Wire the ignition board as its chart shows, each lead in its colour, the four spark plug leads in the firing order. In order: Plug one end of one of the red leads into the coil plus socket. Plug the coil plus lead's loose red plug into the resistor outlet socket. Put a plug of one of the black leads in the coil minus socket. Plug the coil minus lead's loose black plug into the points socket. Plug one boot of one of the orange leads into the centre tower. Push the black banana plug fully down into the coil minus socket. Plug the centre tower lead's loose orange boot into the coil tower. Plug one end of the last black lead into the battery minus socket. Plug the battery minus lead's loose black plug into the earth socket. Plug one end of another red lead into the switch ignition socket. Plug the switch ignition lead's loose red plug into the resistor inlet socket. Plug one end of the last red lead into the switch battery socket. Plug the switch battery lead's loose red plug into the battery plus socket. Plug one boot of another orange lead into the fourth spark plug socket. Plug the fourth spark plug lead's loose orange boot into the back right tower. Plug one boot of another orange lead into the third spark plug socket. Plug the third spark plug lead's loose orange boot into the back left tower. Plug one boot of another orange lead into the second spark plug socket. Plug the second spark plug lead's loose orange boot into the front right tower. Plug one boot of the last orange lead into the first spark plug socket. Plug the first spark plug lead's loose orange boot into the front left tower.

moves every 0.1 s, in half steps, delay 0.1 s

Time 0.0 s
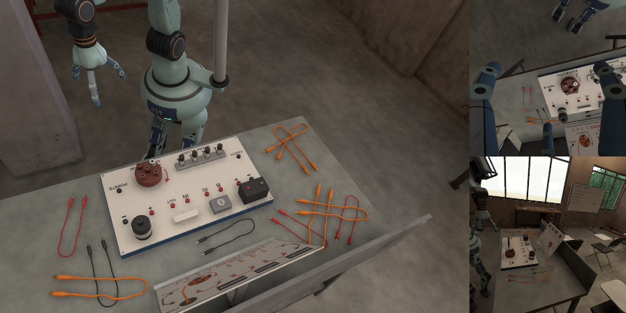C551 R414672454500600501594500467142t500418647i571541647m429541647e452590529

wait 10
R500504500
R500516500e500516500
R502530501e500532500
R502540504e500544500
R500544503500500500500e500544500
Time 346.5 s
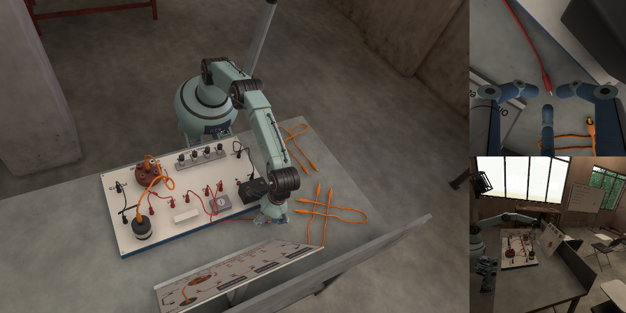C551 R558752385498600502582501557029t500477633i519511633m481511633e533681466

R491522498502508501500
R497510500
hold
R500500500
hold
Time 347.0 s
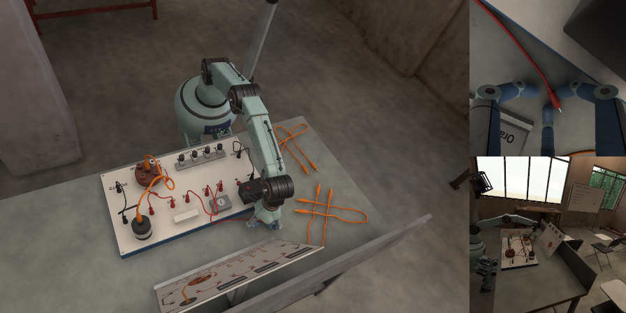C551 R555758384496600504587501549029t500477633i519511633m481511633e532684464

Rt500501500m501500500
R500506500t500503499i497498498m503498498
R500510500t500506500i496498500m504497500
R500508500i496498500m504497500
R500504500i496498501m504498501
R500504500t500503500i496498500m504498500
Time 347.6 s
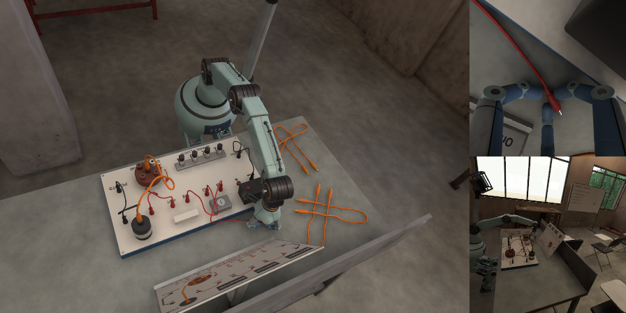C551 R555759384496600504587501549019t500483633i516509633m485508632e532684464

R500506500t500504500i500500499m504498500
Rt500504500i501501500m500501501
Rt500504500i501501500m499501501
Rt500499500i499500500m500500501
Rt500500499i496498498m503499499
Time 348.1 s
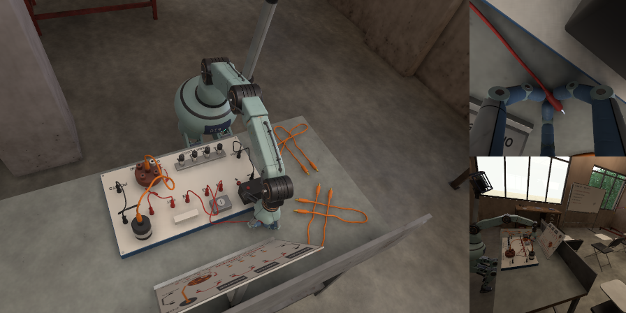C551 R555759384497600503587501549014t500488632i515509632m487507632e532684464

Rt500502497i494496496m505497497
Ri494496496m506497497
Ri494497497
Rt500502499
Rm504500499
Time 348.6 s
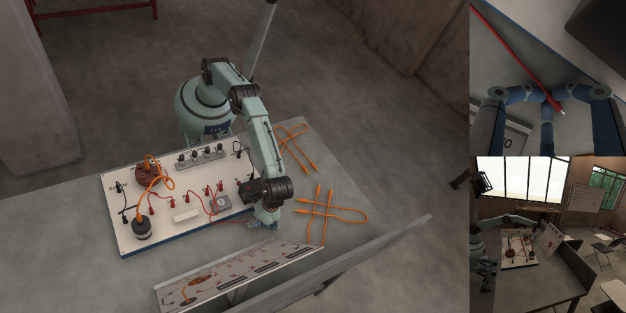C551 R555760384496600504587501549010t500488630i514507631m490504630e532685464

hold
R500494500
R500486500
R500480500m504500498
R500480500t500502500
R500478500i494497496
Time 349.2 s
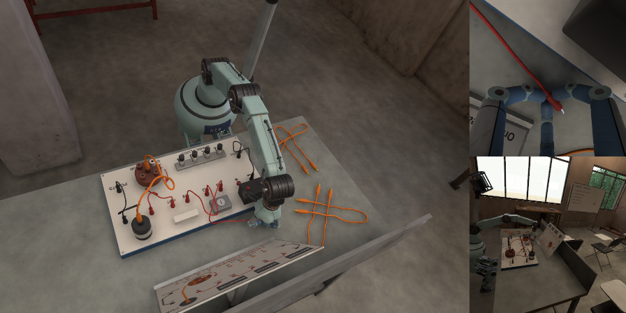C551 R555757384496600504587501549010t500488631i514507632m490505631e532684464

R500476500
R500476500
R500478500
R500484500
R500490500m505501498
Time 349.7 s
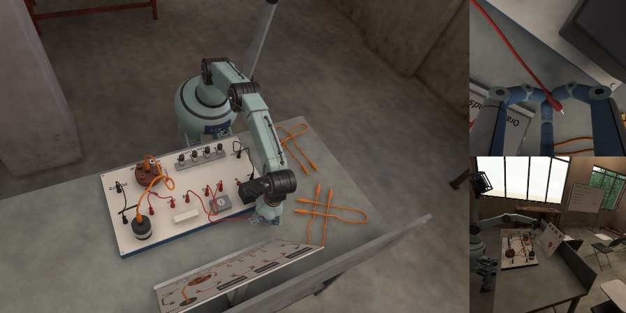C551 R555751384496600504587501549010t500489631i514507632m490505631e532683465

R500494500
hold
hold
R500490500t500502498i492496495m505500497
R499476502t500504497i490495493m508498495
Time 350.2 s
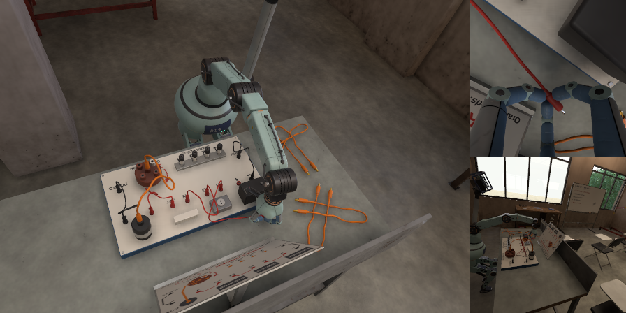C551 R555749384496600504587501549010t500489631i514508632m490505631e532683465

R499458504498502499500i489494493
R500446507500506497500m508498495
R500436507500516493500
R498432506502528487500
R497438508504542481500
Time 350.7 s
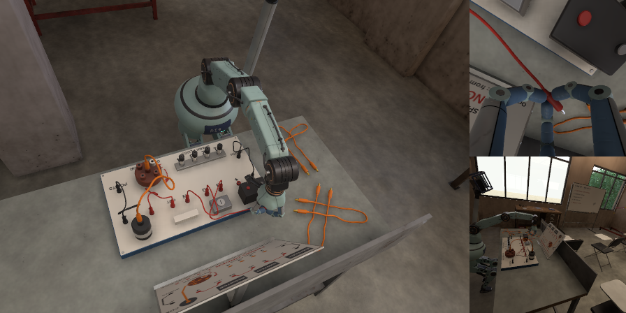C551 R555735385501600503591498541008t500490631i514507631m490504630e530678466

R497446508506552475500
R495450506510562470500
R494454505511568468500m508499496
R494460505514566468500i489495493
R494462508518566469500
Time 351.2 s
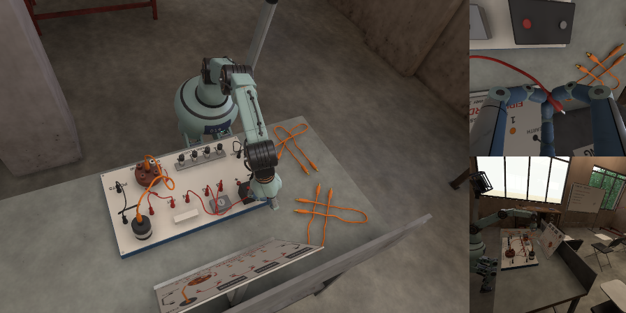C551 R555721387528596503595473486008t500490631i514507631m491504630e523669470

R494468508523566470500
R494474508526564469500m508500495
R493480510530562470500
R492486511533560470500
R493490510536560469500
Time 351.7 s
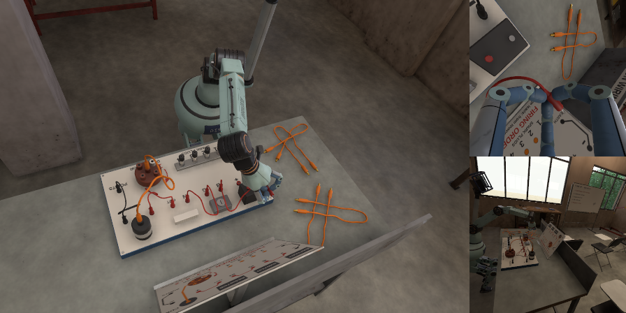C551 R554713390555583499557461428008t500490630i514507631m491505630e515659476

R492492511539558472500
R493496512542556471500i489495492
R493498512542556471500
R492500511543556470500
R492502511544554471500
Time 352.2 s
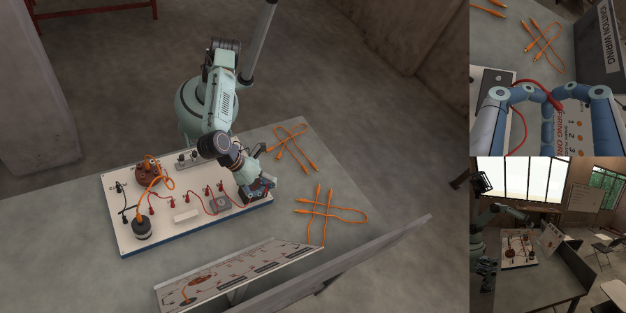C551 R552711393574567492500488401008t500490630i514507631m491505630e510653482

R493506512547550470500
R493508512547550470500t500503499
R495508514547550470500
R495508514548548469500
R492508514550548467500
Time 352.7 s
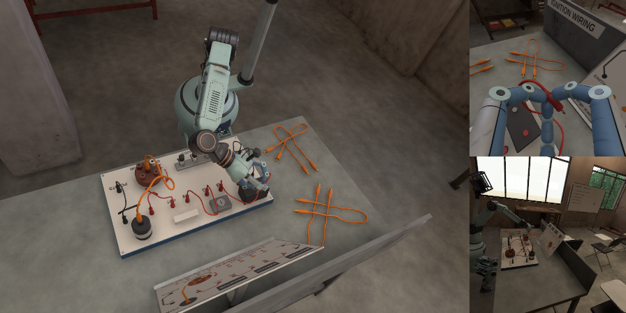C551 R551712396584550479457538418008t500490631i514507631m491505630e508648487

R492508514550548467500
R493512520546544469500
R488518526542538471500
R479526542532530477500
R472536554524520485500
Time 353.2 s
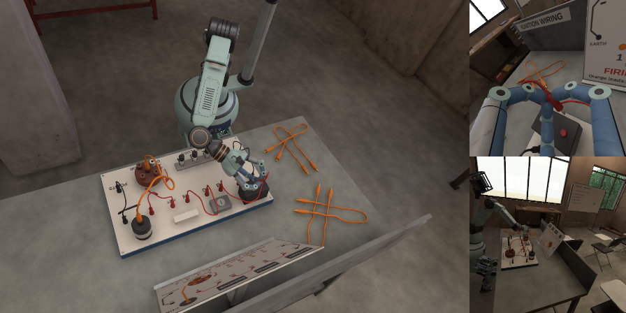C551 R548716401585538463449578464008t500490631i514507631m491505630e508643493

R469550564514512491500
R469560564
R475564554503500500500
R483564540
R490554523
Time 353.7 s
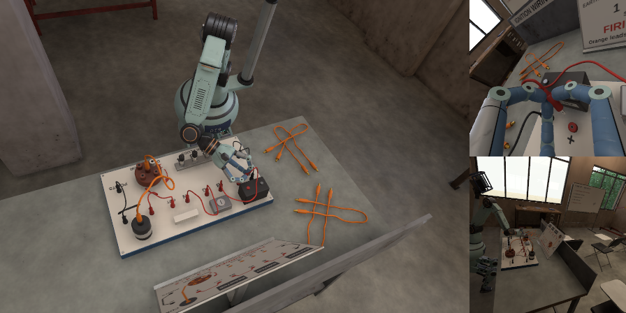C551 R540731417584536459452584476008t500490631i514507631m491505630e506642496

R494544511
R499530504i489495493
R501518498
R501508498
hold
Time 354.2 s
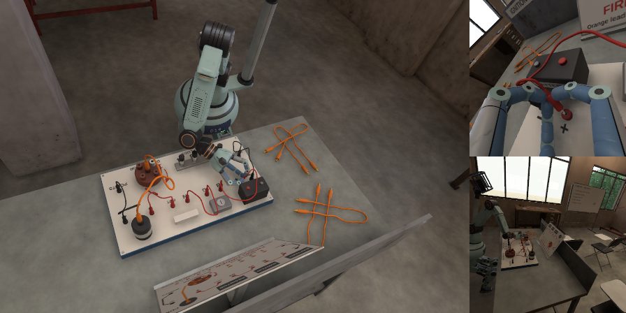C551 R539740419584537460452584476008t500490631i514507631m491505630e504645490

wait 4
R501500498
hold
hold
R501500498498500499500
R500502497500500497500
R500504497500500497500
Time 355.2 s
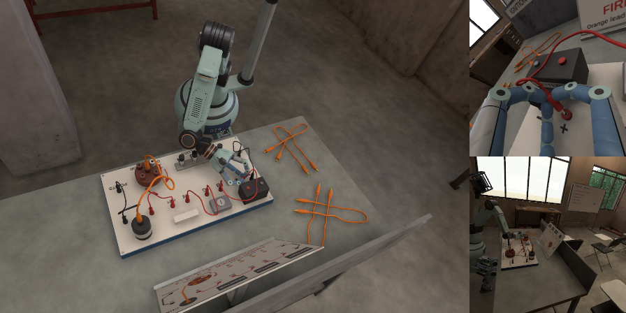C551 R539740419584536459452584476008t500490631i514507631m491505630e504646490

R501504498500498497500
R504508498
R506510499m508501496
R506510499t500506496i489495494m509496494
R504508498
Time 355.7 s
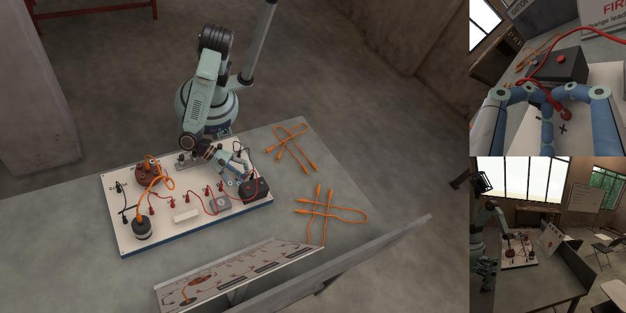C551 R539741419585534460454585475008t500490631i514507631m491505630e504647488

hold
hold
hold
hold
hold
R498502499t500505497i490495494m507499496
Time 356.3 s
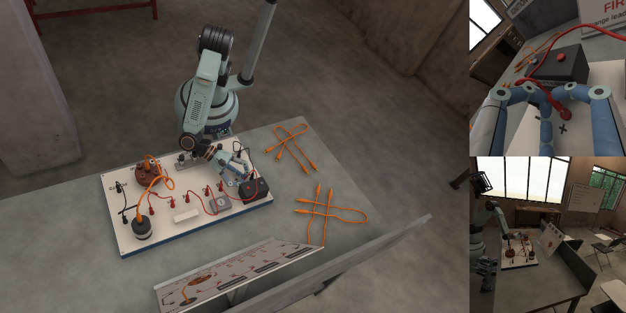C551 R540741419585534459454585475007t500490631i514507631m492502630e504647488

R494502501t500504498i491495495m506499497
R493502502t500503498i491496495m505500497
R492502504
R489502504t500503498i492496495m504501497
R489502504i492497496m504501498
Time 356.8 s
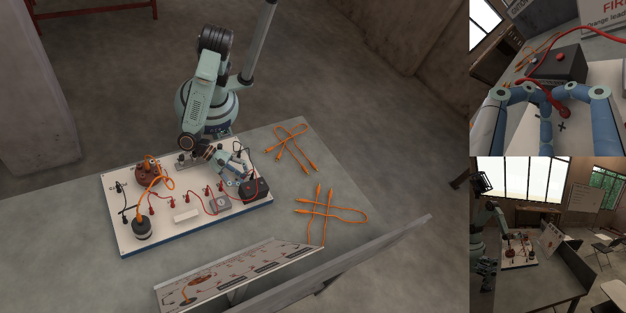C551 R539741419585534460454585475007t500490631i514507632m492501630e503647488

R489502504
R492502504502500504500
R495504504514500525500t500502499
R498502503524500545500
R499498502521502546500t500503499i492496496
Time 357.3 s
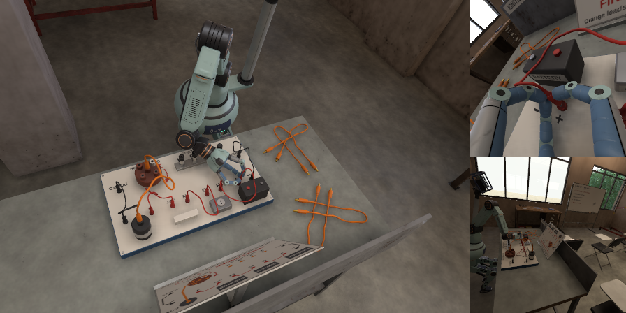C551 R536742420582543462447582479008t500490631i514508632m491502631e504645491

R496498499515502536500
R497500498508500519500i492496496m504501498
R498500499504500505500
hold
Rt500504498i491495495m505501498
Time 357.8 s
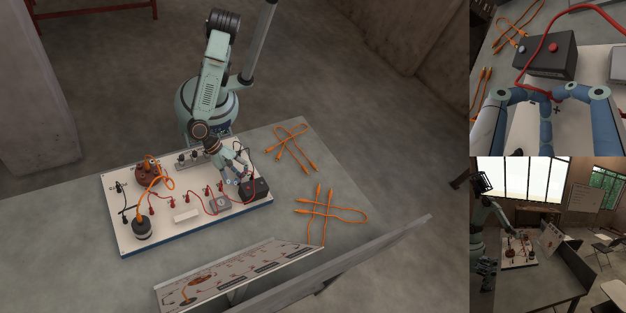C551 R536742421567567468427568488008t500490631i514508633m491501631e508639500

Rt500505497i489494493m507500496
R500502503t500509494i484491488m513496491
Rt500513491i479488483m517494486
R500504503t500513490
R500508503i478487482
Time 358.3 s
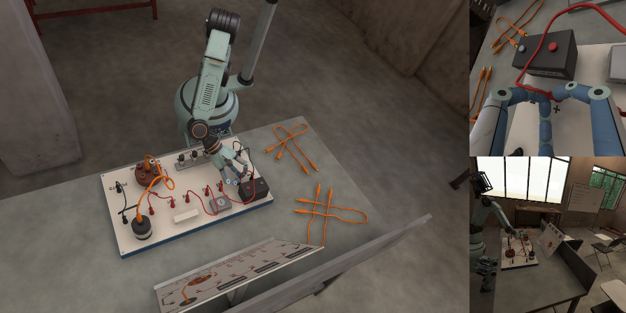C551 R535742421567567468427568488006t500491631i514509633m492500630e508639500

R500512503m517495487
R502512501
R502514501
R503516502
R502514504
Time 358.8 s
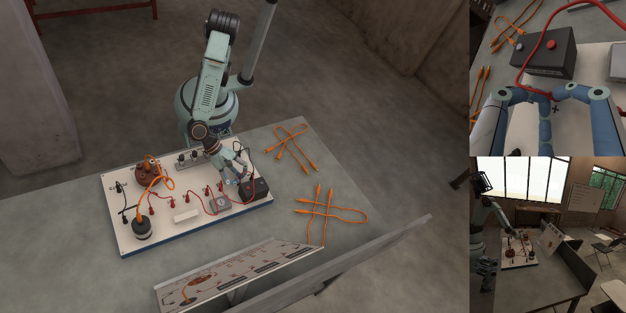C551 R535744421567567468427568488006t500491631i514509633m492499630e508640499

R500516503
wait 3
R503512502t500512492i480490486m515498489
R503510502t500512493i482490487m514498490
R503506502t500508495i485492490m509500493
R503504502t500499499i494497497m500506499
R502500501t500491501i502502500m491511502
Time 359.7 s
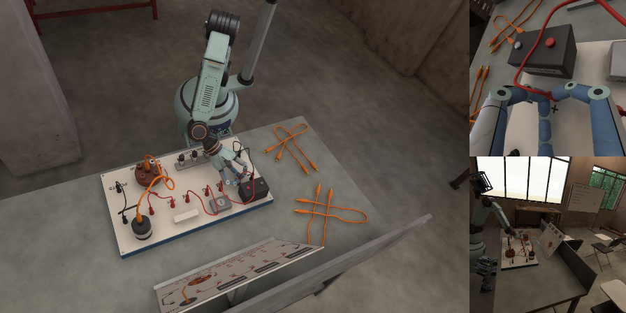C551 R535744421567567468427567488007t500490631i514507633m492498630e508640499

R502498501i501501500m491508503
R502496501500500500500t500489502i505504500m490509503
R500494500t500493501i505504500m495505501
R495492504i505503499m497503500
R488486506i503501500m498501500
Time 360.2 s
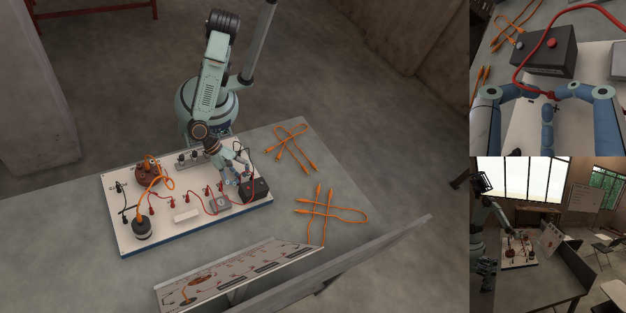C551 R535744421567567468427567488027t500478633i518511633m482510633e508640499

R481478508i501500500
R475468514t500499500i501501501m498501500
R468456516
R470446517i501501500
R477438518496494505500
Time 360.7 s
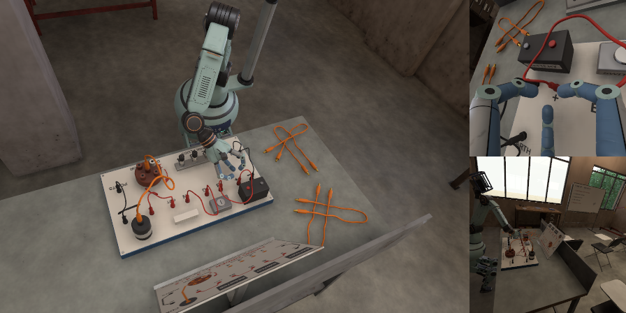C551 R530736424567567468427568488032t500476633i521512633m479512633e508636505

R487434520493488512500
R505434526487480520500
R520438533482470527500
R537452540480460533500
R548466546478454536500
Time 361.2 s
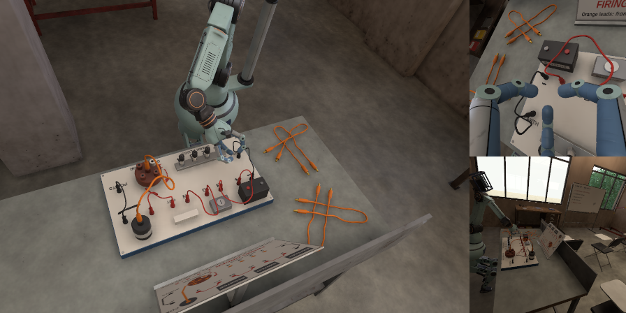C551 R528719431562573471422555471033t500476633i521513633m479512633e512630521

R554480551478450536500
R559488554479446534500
R559496554480444533500
R558504553482444531500
R554518551484444531500
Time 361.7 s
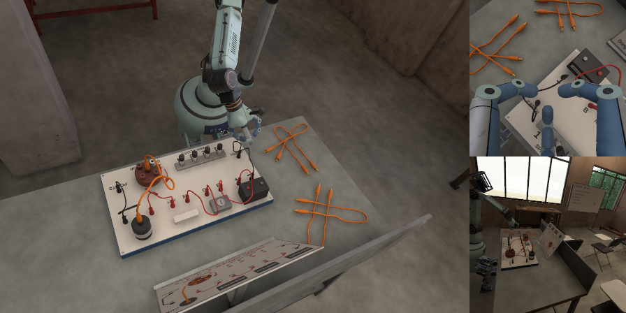C551 R542714446546586480435518426033t500476633i521513633m479512633e514628538

R551530548487442530500
R548542543490442527500
R544554538492442527500
R541562536494440528500
R538564536492440527500
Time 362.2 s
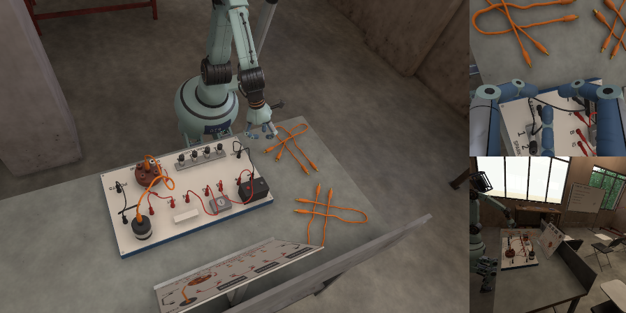C551 R555724459528595490482495402033t500476633i521513633m479512633e510627538

R538562536492440524500
R536560535493440522500
R533554530494448521500
R526544525495458516500
R518532519497468510500
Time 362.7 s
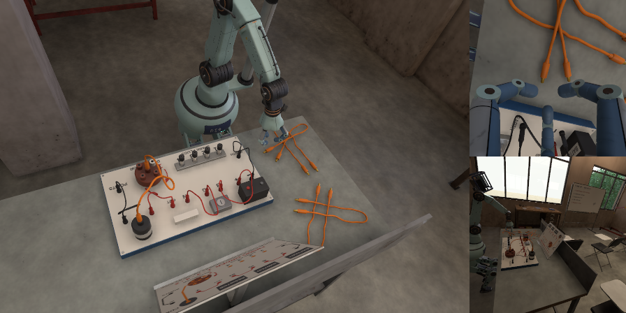C551 R564741468509599493539490409033t500476633i521513633m479512633e515629528

R512520511498480506500
R505508506
R502502501500498500500
hold
R500500500
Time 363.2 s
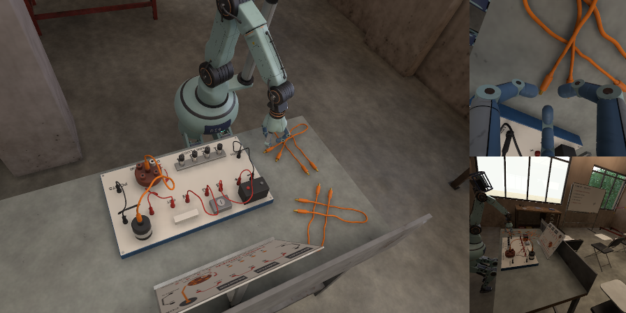C551 R567746471505600493555491417033t500476633i521513633m479512633e517630525

hold
hold
R502520497503494502500
R504542495506486505500
R506554492508484506500
R505556494506484505500
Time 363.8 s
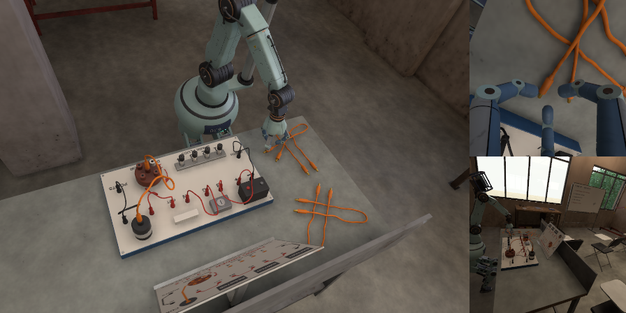C551 R567750470503600495559494420033t500476633i521513633m479512633e520631521

R502542497503490502500
R501524498t500501500i499499500m501500500
R498510499t500503498i497498498m504498498
R498506499500500500500t500504498i495497497m505497497
R500506500t500504498i494496496m506496496
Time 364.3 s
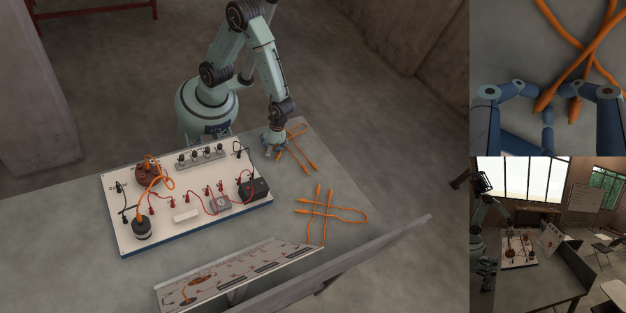C551 R568759470501600499565498424031t500477632i521512632m480512632e526635515

Ri495497498m504497498
R500504500t500502500m503498499
R500504500t500502501m502499500
Rt500502501i498499500m502499500
Rt500502501
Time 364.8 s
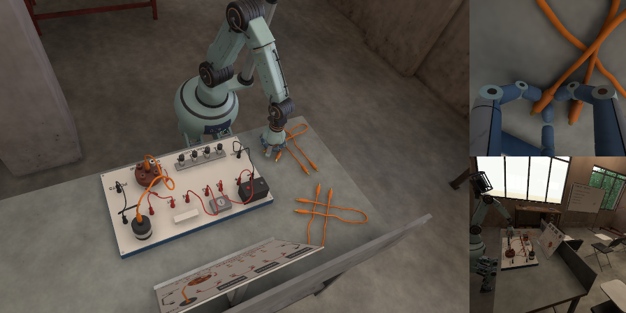C551 R568760470501600499565498424019t500482629i515509630m486508630e526635514

Rt500503500i497498499m503498499
hold
hold
Ri497497499
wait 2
R501498498
R501490498
R500486500t500503500i498498499m501498500
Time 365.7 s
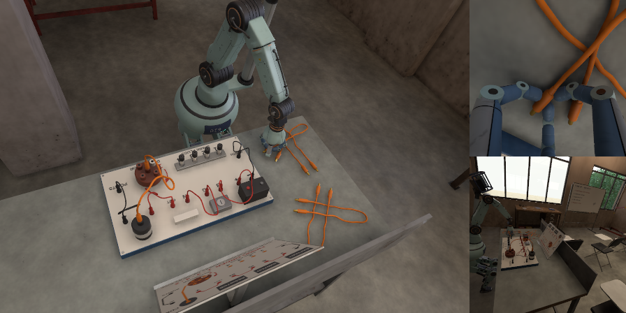C551 R568760470501600499565498424017t500482630i514509630m487508630e526635514

R499482502i499498500m500498501
R500478500
R501474498i499498499
R500476500
R500478500
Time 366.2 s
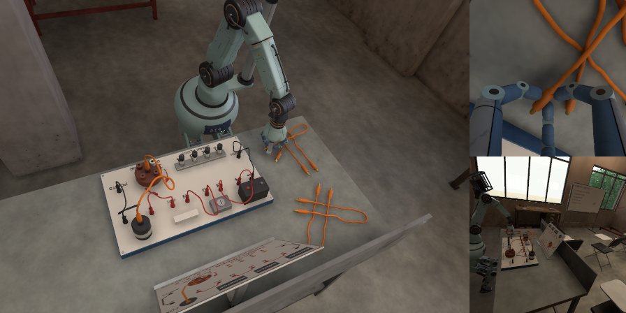C551 R568755470501600499565498424017t500482632i514509631m487508631e524633517

R500484500
R500490500
R500494500
hold
hold
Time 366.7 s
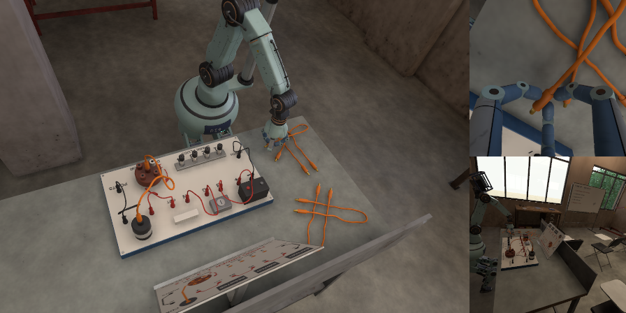C551 R568751470501600499565498424017t500482632i514509631m487508631e522632519

hold
R503486500500500497500t500506497i496495497m503496497
R503468500498498493500t500509495i492493494m507494494
R504444501492498487500t500509494i491492492m508493493
R509424502490496480500t500511494i490492493m508493494
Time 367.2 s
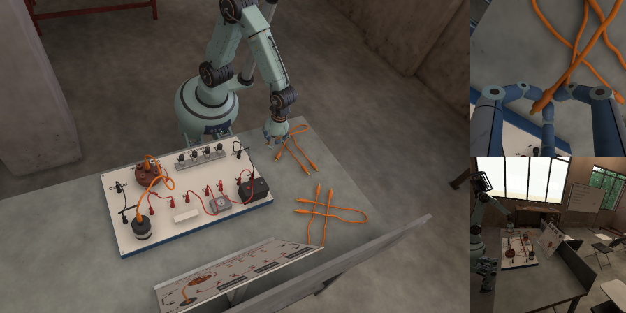C551 R569746470505600497566495425015t500483631i513508631m489507630e520631521

R513400500489494474500m507494496
R514386498486494472500m506494496
R514378498484492471500i492491493
R513380500483490470500t500512492i490490491m507492494
R514380501482490471500t500513491i489489490m508491493
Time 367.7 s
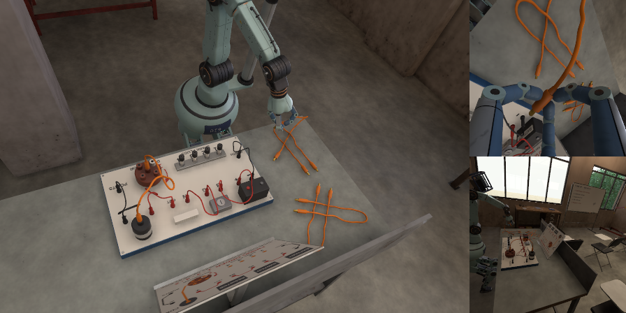C551 R573716469530594485565468431013t500483632i512508631m490507629e505627540

R516378499480490473500t500515490i487488489m509490492
R516378499480488473500
R517380500480488473500
R518382499479488474500m508490493
R520382497478486476500
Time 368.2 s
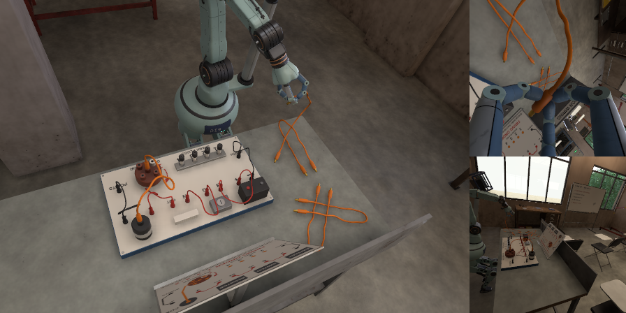C551 R578682469556579473560440447012t500483631i512508631m491507629e495628556

R521382498476484475500
R523382500475484476500
R524382498475484476500
R524384498477484478500
R522384497476484479500i488488489m507490494
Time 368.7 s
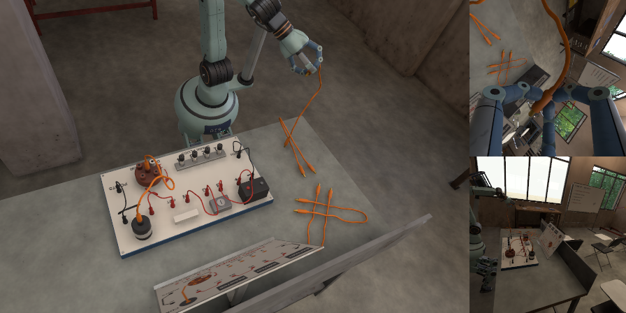C551 R585649468575557468550418472012t500483632i512508631m491507629e494629561

R522386497473484480500
R522398497474486481500
R518418499481490486500
R513442500486492489500
R508464499490494493500t500515489i489488489m506490494
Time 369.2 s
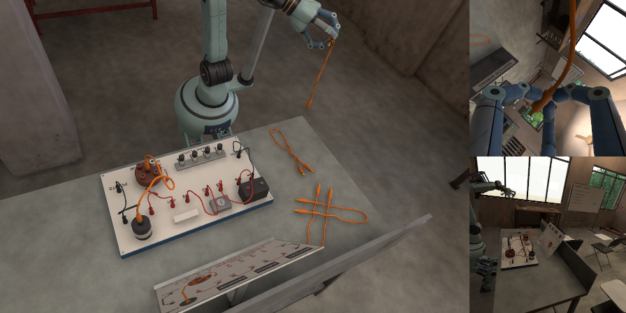C551 R591621467587538468539408496012t500483632i512508631m491507630e497628559

R504482498
R501494498500500497500
R500500500
Ri489487489m505490495
hold
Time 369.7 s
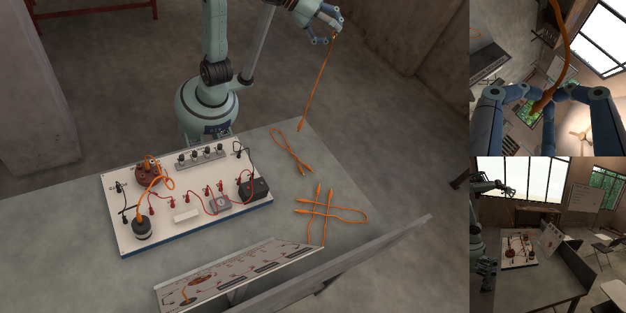C551 R592617467588534468536407500012t500483631i512508631m491507630e498628558

hold
hold
hold
hold
Rt500515488m504490495
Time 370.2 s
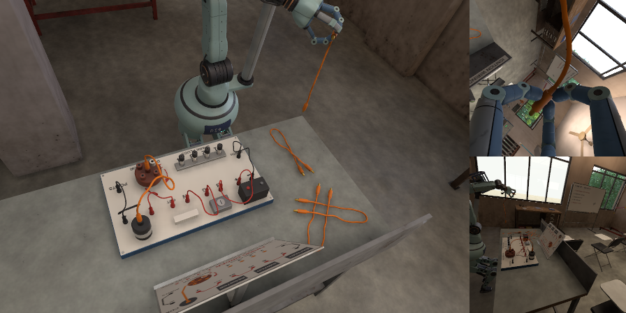C551 R592617467588534468536407500012t500483631i512508631m491507630e498628558

hold
hold
hold
Rm503490496
hold
